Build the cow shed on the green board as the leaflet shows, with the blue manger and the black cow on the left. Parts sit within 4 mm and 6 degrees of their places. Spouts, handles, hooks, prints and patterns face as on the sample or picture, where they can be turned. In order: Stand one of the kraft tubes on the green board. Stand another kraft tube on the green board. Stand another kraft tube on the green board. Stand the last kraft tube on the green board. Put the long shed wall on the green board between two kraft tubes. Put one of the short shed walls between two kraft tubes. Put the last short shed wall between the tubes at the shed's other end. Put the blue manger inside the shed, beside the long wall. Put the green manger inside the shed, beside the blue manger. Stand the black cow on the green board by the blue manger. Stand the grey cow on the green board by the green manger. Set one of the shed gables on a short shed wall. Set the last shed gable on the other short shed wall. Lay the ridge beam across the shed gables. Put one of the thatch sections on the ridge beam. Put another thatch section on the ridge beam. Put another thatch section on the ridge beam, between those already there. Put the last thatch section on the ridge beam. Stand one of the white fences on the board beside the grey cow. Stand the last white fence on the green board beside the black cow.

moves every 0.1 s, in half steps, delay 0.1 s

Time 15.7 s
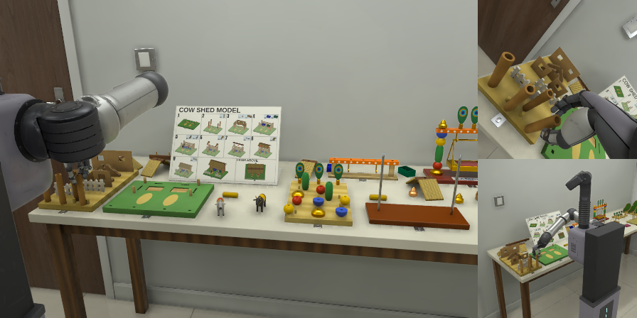C519 R377603524500600500520500598030t513518604i520561605m505561605r492534555e444534494

Rt500504500i500495500m500496500
Rt500505500m500495500
Rt500505500i500494500m500495500
Rt500504500i500495500m500495500
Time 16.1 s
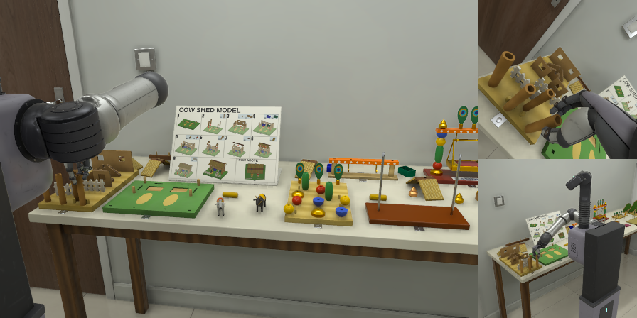C519 R377603524500600500520500598021t513522604i520556606m505556605r492534555e444534494

Rt500504500m500496500
Rm500497500
Rt500503499i500497499m500498499
Rt500509497i500494498m500495498r500500498
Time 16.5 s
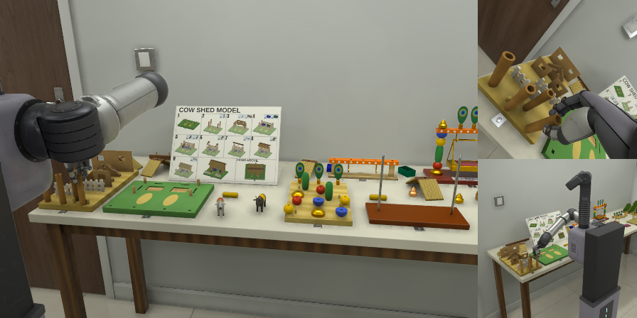C519 R377603524500600500520500598015t513525604i520552605m505553605r492534555e444534494

Rt501514495i499492497m500493497
Rt501514496r500500497
Rm499493497
Rt501512496r500500498
